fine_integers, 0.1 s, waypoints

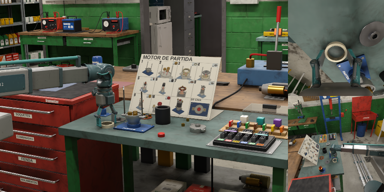R 282 642 899, 0 0 -100, 41 91 0, 64. Base. Camera 1421 -1046 1480, -48 85 -22, 88 48 -3
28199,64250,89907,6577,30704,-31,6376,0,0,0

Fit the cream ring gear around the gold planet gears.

28204,64262,95450,6575,30704,-24,5443,44,-2,0
